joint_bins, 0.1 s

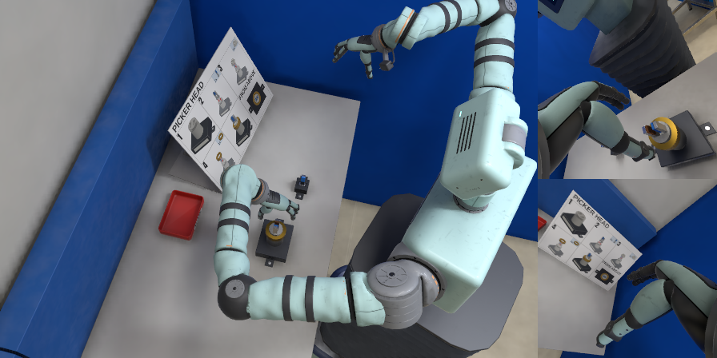R joints 82 90 -47 132 115 -101 96, 406 -247 423, 0 0 -100, 100 0 0, 81, tips 13 -10 103, 18 89 104, 3 90 105. L joints 68 48 -67 95 146 -100 -58, 388 112 182, 0 -1 -100, 81 59 -1, 72, tips 13 3 104, 18 -82 105, 3 -82 105. Torso joints 305. Base. Camera 117 615 1397, 25 -42 -87, -83 -56 3

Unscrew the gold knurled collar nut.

128 128 128 128 128 128 128 255 128 128 128 128 128 128 128 128 128 128 127 128 128 128 127 127 228 128 128 128 128 128 128 128 128 128 128 128 128 128
